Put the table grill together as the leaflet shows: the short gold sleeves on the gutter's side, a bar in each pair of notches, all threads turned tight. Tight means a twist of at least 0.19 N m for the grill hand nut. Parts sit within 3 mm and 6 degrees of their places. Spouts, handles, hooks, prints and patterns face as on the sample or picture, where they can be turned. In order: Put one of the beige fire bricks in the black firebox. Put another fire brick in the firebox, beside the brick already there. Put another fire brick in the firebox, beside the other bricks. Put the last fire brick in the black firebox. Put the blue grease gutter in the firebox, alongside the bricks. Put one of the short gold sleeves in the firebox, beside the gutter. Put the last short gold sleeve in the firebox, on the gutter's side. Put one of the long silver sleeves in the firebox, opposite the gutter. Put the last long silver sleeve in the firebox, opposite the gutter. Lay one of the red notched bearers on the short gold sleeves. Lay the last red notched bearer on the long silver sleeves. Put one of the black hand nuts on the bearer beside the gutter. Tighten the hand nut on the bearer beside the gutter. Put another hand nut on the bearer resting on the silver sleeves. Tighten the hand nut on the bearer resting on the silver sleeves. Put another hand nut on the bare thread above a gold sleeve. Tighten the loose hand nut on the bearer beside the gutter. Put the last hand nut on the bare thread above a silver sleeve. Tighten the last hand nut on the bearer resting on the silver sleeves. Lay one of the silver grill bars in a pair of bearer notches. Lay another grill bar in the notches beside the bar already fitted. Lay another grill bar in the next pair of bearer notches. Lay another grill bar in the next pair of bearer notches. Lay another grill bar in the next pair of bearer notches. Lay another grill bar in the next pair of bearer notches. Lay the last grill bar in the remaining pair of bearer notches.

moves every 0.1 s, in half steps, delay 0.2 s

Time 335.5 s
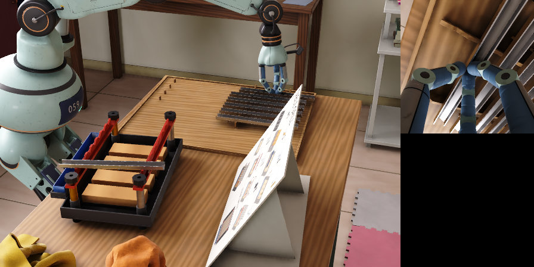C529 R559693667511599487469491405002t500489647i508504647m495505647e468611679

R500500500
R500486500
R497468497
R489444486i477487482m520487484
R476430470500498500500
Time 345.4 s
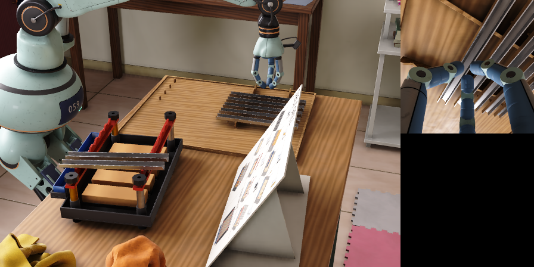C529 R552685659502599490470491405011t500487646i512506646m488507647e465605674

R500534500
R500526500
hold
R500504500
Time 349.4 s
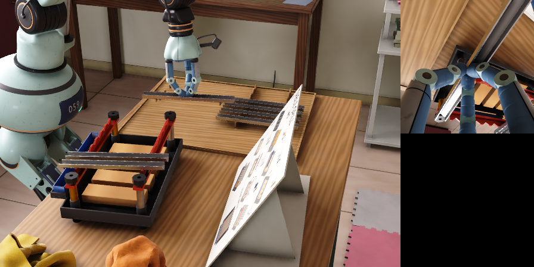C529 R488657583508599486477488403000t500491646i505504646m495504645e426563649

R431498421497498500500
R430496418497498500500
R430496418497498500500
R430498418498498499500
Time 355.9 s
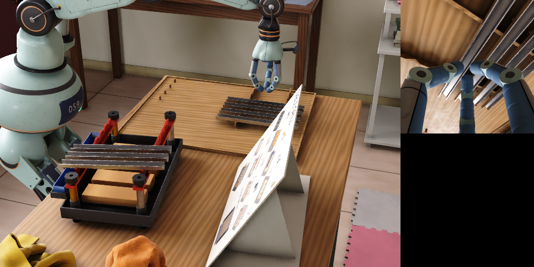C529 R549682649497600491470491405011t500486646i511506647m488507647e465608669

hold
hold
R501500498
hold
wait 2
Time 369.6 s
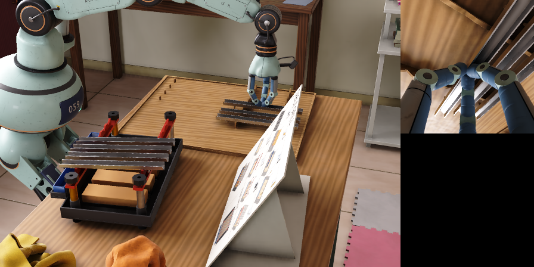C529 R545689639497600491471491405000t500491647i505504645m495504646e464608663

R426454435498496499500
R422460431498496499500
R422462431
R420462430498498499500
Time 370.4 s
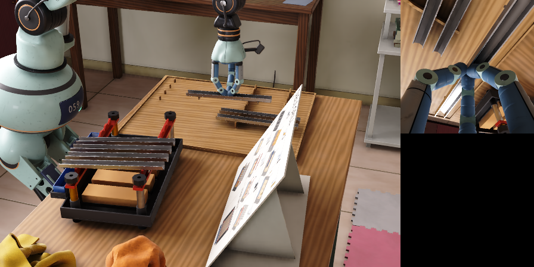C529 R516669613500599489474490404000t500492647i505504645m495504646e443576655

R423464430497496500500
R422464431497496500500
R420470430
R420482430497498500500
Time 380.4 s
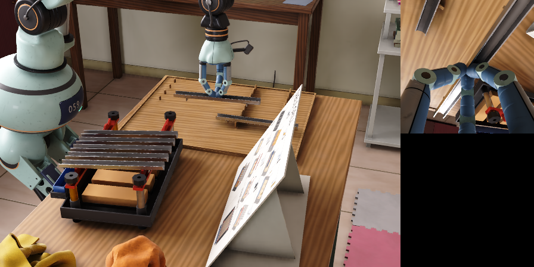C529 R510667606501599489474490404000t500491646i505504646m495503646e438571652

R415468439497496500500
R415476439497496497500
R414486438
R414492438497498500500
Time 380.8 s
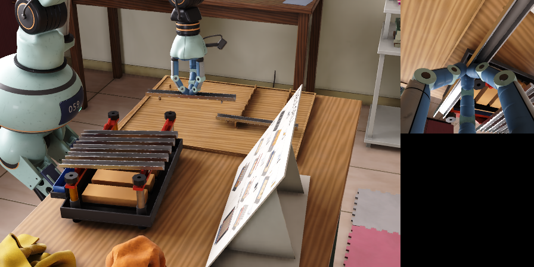C529 R492659593502599487477488403000t500491646i505504646m495503646e427563650

R412496437497496500500
R414498438497496500500
R419500442497496500500
R435508453
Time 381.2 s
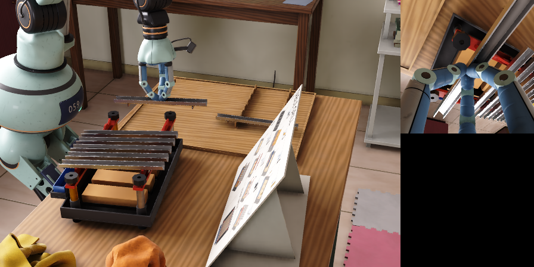C529 R474657579504599486479487403000t500491646i505504646m495503646e418559648

R463522473498500499500
R482522488
R493510497
hold
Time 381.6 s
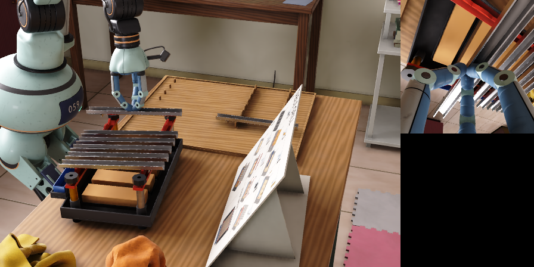C529 R458659567505599485481486403000t500491646i505504646m495503646e414559644

hold
hold
R503512500497498500500
R503526500
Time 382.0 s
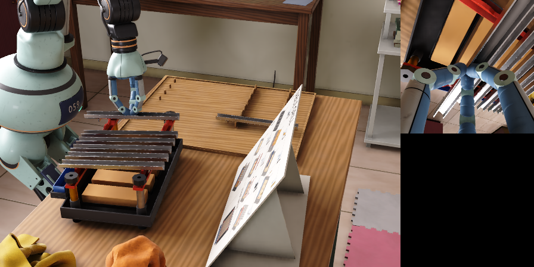C529 R457660567505599484481486403000t500491646i505504646m495503646e414559643

R500528500498498499500
R500522500
R500518500
R500516500
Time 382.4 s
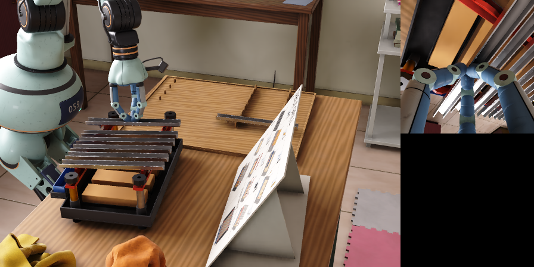C529 R457665567506598483483484403000t500491646i505504646m495503646e415560642

R500510500
hold
hold
hold
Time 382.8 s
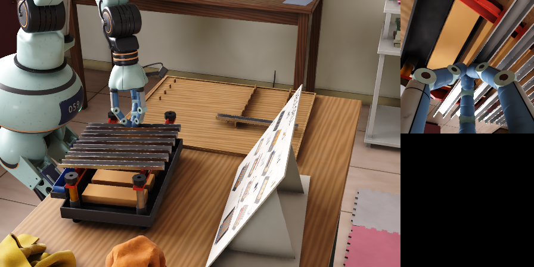C529 R457668567506598483483484403000t500491646i505504646m495503646e416561641

Rt500509495i488493492m512493492
Rt500501500i499500500m501500500
R499496502t500498500i502501500m498501500
Rt500496500i503502500m497502500
Rt500497499
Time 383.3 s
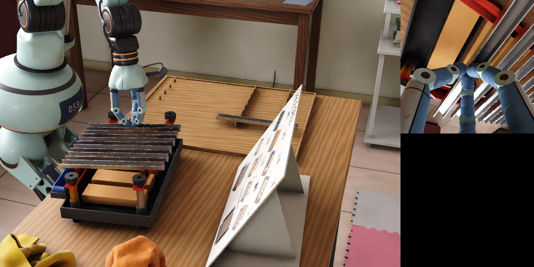C529 R457668567506598483482484403001t500490647i506505647m493505647e416561641

Ri503501500m497501500
Rt500501500i503501500
Rt500500501i503501500m498501500
Rm498501500
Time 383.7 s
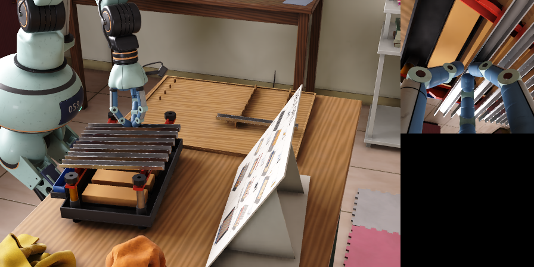C529 R457668567506598483482484403008t500486646i509506646m490506646e416561641

R500488500
R503472500i501500500
R512454507
R529444518
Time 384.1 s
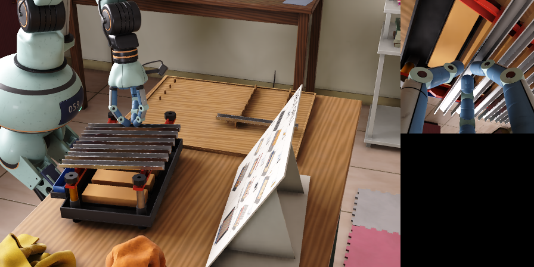C529 R457666567506598483482484403011t500486647i511507646m488507646e415561642

R555466534502502501500
R578496550503504503500
R591514556503504503500
R594518558503504503500
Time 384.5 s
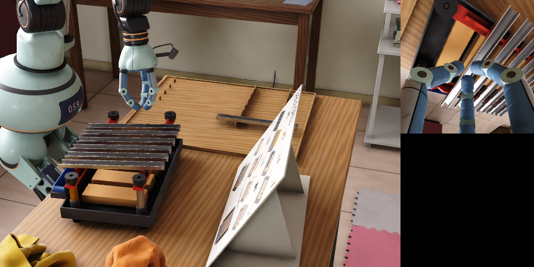C529 R463658571506598483482484403011t500486647i512507646m488507646e416559646

R591520559503504503500
R591520559504504501500
R591524559504504501500
R590526557503504500500
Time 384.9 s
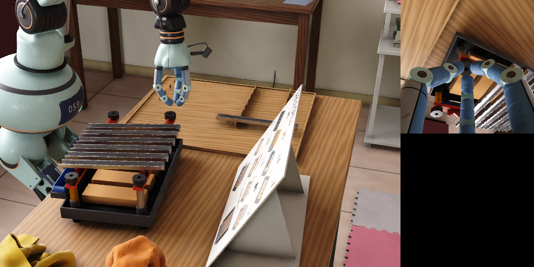C529 R483661583503599485479486403011t500486647i512507646m488507646e425563648

R590528557503504500500
R590528557504504501500
R590528557503504503500
R590528557502504501500
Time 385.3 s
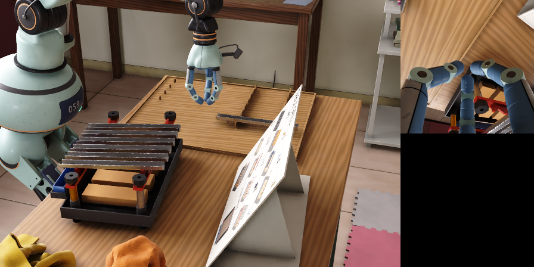C529 R505667598501599488476488404011t500486647i512507646m488507646e436571649

R590528557503504500500
R588528556503504500500
R587530555503504500500
R582534551502504501500
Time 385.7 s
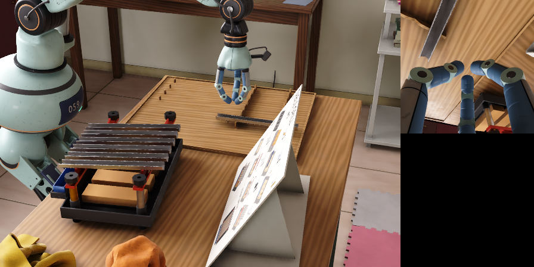C529 R522672609499599489473490404011t500486647i512507646m488507646e448584652

R558536537502502501500
R530536520
R512522507501500498500
hold
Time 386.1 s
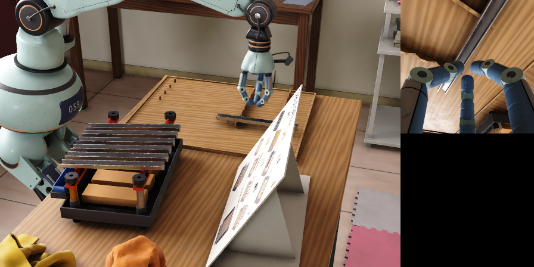C529 R539681620497600491471491405011t500486647i512507646m488507646e460603654

hold
hold
R498518499
R498534499
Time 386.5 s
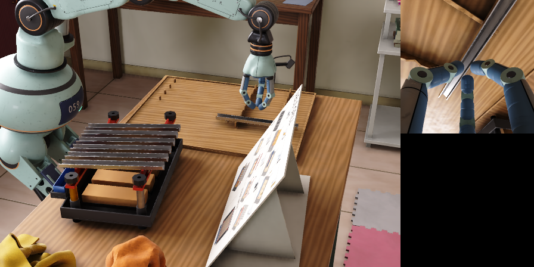C529 R540683621498600491471491405011t500486647i512507646m488507646e461606655

R501540498
R500538500
R500532500
R500524500
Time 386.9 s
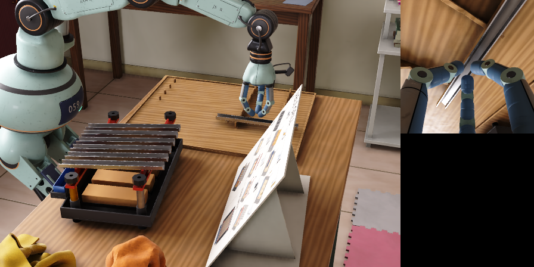C529 R540689620497600492471491405011t500486647i512507646m488507646e461608654

R500514500
R500506500
hold
Rm500500501
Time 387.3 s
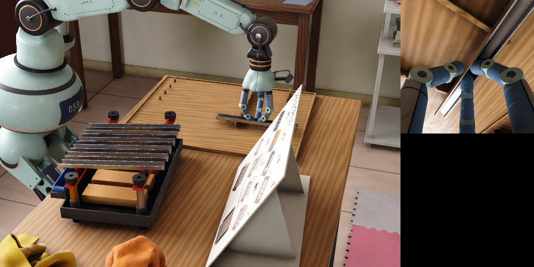C529 R540694620498600491471491405011t500486647i512507646m488507646e462610654

Rt500505500i497498501m503498501
hold
Rt500506500i496498500m505497500
Rt500501499i494497499m506497499
Rt500500499i494496499m506496499
Rt500504499i498498499m502497499
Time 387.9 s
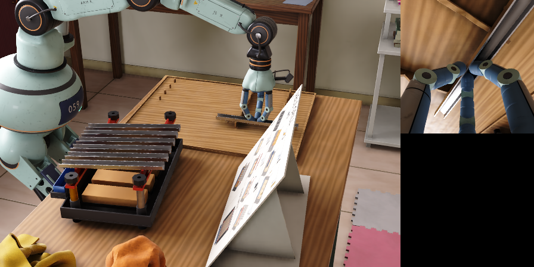C529 R540693620498600491471491405006t500490648i510506647m490506648e462610654

Rt500511495i491493493m510493493
Rt500518491i482489486m518488486
R502502501t500522487i478486482m523485481
R500488500
R498470499
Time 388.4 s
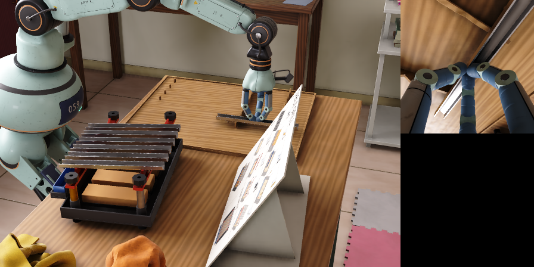C529 R540693620498600491471491405000t500491647i506504646m495505646e462610654

R485448493
R469432485
R444434470498498499500
R424446457497496497500
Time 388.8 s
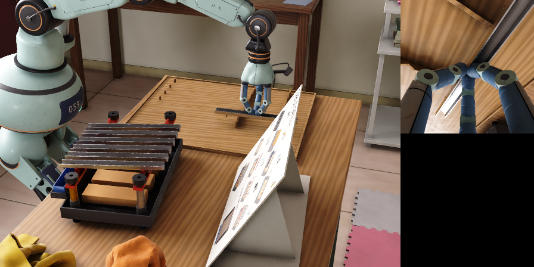C529 R538686619498600491471491405000t500492647i505504646m495505646e461606654

R414454453498496499500
R414454453498496499500
R414454453497496500500
R414454453497496500500
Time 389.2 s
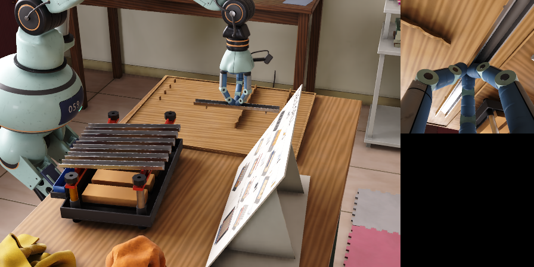C529 R521675610500600490473490404000t500492647i505504646m495505646e450585652

R414456453497496500500
R416456455498496499500
R416456455498498499500
R413456452497498500500
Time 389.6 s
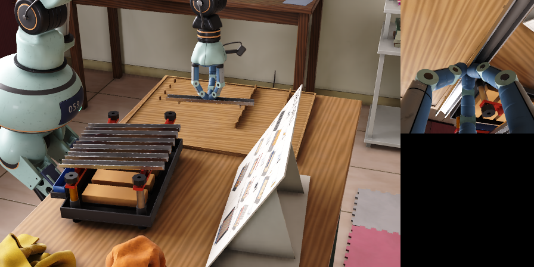C529 R503665600501599488476489404000t500492647i505504646m495505646e437571651

R410466453497496500500
R410478453496496499500
R409486450496496499500
R409492450497496500500
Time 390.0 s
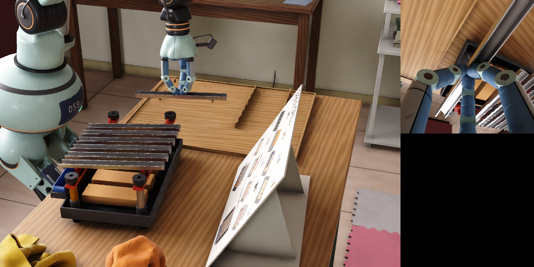C529 R484658590503599486478487403000t500492647i505504646m495505646e425561651

R411498451498496499500
R419504457
R443514469497498500500
R470522483
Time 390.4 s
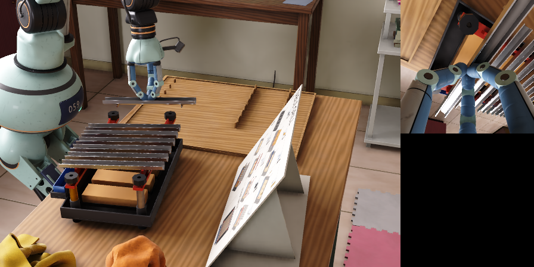C529 R464657579505599485481486403000t500492647i505504646m495505646e415556651

R488516496
hold
hold
hold
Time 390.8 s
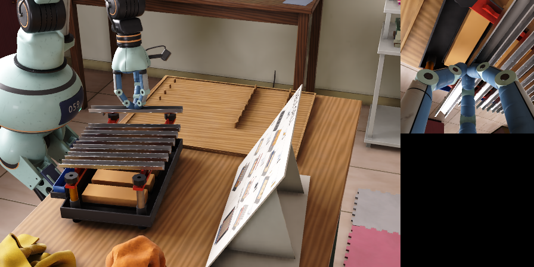C529 R458660576505599484482485403000t500492647i505504646m495504646e413556649

R503514500500502500500
R503526500
R502528501501502498500
R499522502
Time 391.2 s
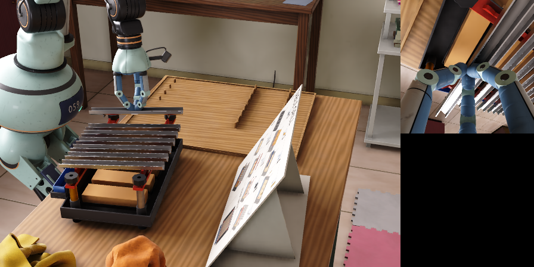C529 R458662576505599484481485403000t500492647i505504646m495504646e414557648

R499518502
R500516500
hold
R500502500
